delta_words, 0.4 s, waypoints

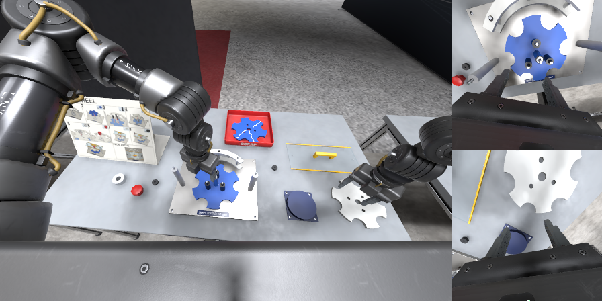R 452 521 188, 0 100 0, 64 0 -77, 70. L -79 481 247, 0 100 0, 87 0 -49, 70. Base. Head 0 54. Camera 639, 0 81 58, 100 0 0

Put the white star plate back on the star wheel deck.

R right 22 down 16 near 24 tipaway 0 L left 27 up 28 away 6 tipaway 0 B500500499
